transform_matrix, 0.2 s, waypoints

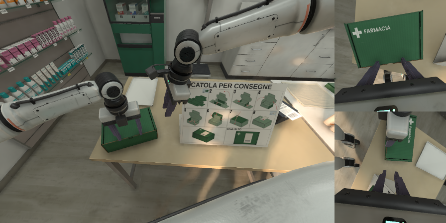R 469 -121 992, 17 15 -97, 98 -6 16, 30. L 465 50 892, 0 0 -100, 2 -100 0, 80. Base. Head -17 48. Camera 145 -23 1358, 64 -19 -74, -29 -96 0
right matrix: 0.035 0.985 0.170 0.469 0.987 -0.061 0.150 -0.121 0.158 0.163 -0.974 0.992; gripper: 0.030
left matrix: 1.000 0.024 0.005 0.465 0.024 -1.000 0.000 0.050 0.005 0.000 -1.000 0.892; gripper: 0.080
base: 0.000 0.000 0.000
head: -0.295 0.838

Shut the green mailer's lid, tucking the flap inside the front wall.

right matrix: 0.035 0.985 0.168 0.469 0.988 -0.059 0.141 -0.121 0.149 0.161 -0.976 0.992
left matrix: 1.000 0.024 0.001 0.465 0.024 -1.000 -0.001 0.050 0.001 0.001 -1.000 0.892
head: -0.293 0.836
